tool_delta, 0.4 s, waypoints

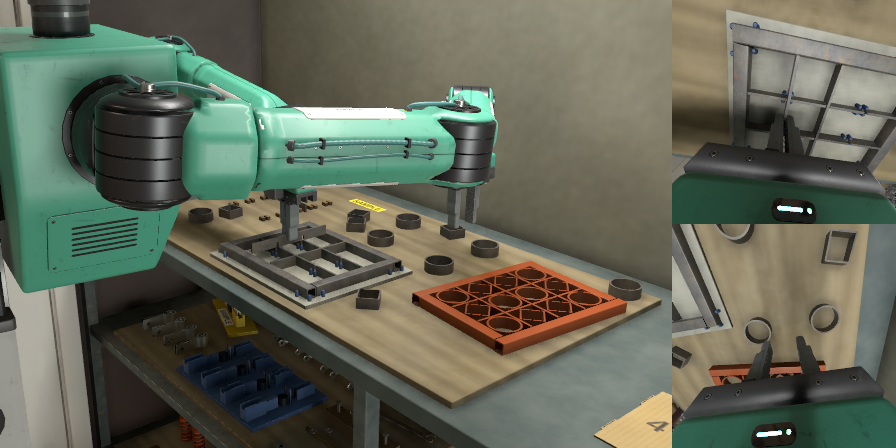R 236 461 1363, -1 100 0, 77 1 63, 36. L -84 504 1397, 0 100 0, 63 0 -78, 4. Base. Camera 1422, 0 33 94, 100 -1 0

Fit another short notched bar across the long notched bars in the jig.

R500500500499500499500 L500500511500500500496 B500500500
